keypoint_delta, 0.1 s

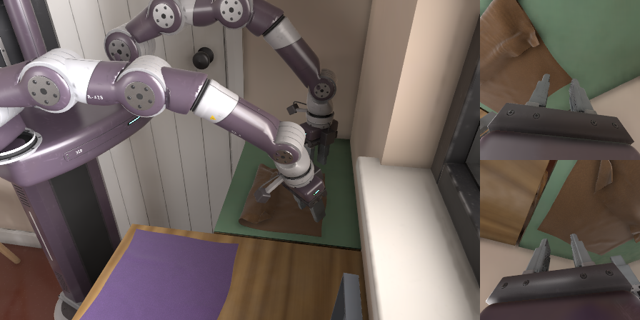R 147 559 631, 32 92 21, -54 -1 84, 42. L 188 562 824, -1 100 0, 84 1 54, 40. Base. Camera 1371, -2 55 83, 100 3 0

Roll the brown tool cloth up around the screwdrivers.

R502502498506497503506497503 L503501500503499500503500500 B500500500
